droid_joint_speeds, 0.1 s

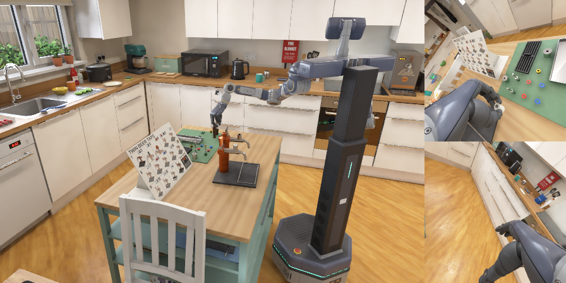R joints 95 24 -43 123 46 -106 -24, 330 -405 255, 0 0 -100, 100 0 0, 96, tips 15 -12 123, 21 106 124, 4 106 125, -13 107 122, -28 104 102. L joints -1 63 73 82 -78 -77 31, 395 553 211, -2 -13 -99, 26 -96 12, 8, tips 15 -36 124, 24 -58 126, 6 -58 125, -10 -43 56, -22 -42 51. Torso joints 687. Base. Camera -1194 1183 877, 85 -32 -42, -35 -94 0

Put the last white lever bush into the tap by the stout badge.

[0.00, 0.00, 0.00, 0.00, 0.00, 0.00, 0.00, 0.00, 0.000, 0.000, 0.000, 0.000, 0.000, 0.000, 0.000, 0.000, 0.000, 0.000, 0.000, 0.000, 0.000, 0.000, 0.000, 0.09, 0.18, -0.13, 0.22, -0.39, -0.49, 0.20, 1.00, 0.000, 0.000, 0.000, 0.000, 0.000, 0.000, 0.000, 0.000, 0.000, 0.000, 0.000, 0.000, 0.000, 0.000, 0.000, 0.000, 0.000, 0.000, 0.00]
